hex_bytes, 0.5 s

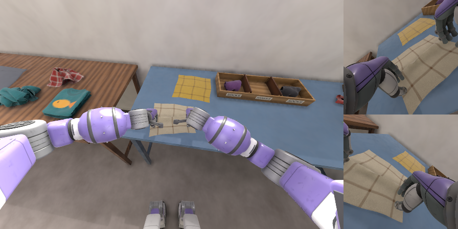R 93 550 344, 0 100 0, 10 0 100, 20, tips 15 30 124, 21 65 125, 4 66 125, -13 66 122. L -98 553 341, 0 100 0, -10 0 -99, 20, tips 15 -29 124, 21 -64 125, 4 -65 125, -13 -65 122. Base. Head 0 54. Camera 600, 0 81 59, 100 0 0

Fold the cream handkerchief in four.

80284E7F68028007DBDF67FB7DD80E80080B80C7FA80D80080080080080B7BD8027FE7FE7E3CA68008008008008008008008008008008008007CC8357EA800800
